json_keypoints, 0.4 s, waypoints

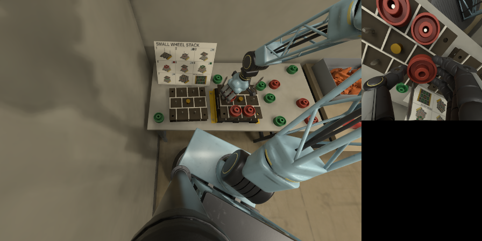R 500 130 179, 0 1 -100, -84 55 0, 68, tips 0 -46 176, 30 33 178, 0 45 178, -30 36 178. Base. Camera -13 228 868, 29 15 -94, 45 -89 0
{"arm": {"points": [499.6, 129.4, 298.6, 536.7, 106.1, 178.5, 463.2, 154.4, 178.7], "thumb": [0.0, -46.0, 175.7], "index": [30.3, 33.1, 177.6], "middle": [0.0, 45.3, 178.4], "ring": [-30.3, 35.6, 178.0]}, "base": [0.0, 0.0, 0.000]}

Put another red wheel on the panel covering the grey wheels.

{"arm": {"points": [502.9, 128.7, 280.0, 532.6, 109.7, 159.5, 471.1, 150.2, 160.5], "thumb": [0.0, -22.7, 171.0], "index": [30.3, 25.5, 176.2], "middle": [0.0, 25.4, 175.1], "ring": [-30.3, 25.5, 175.9]}, "base": [-0.1, 0.0, 0.000]}
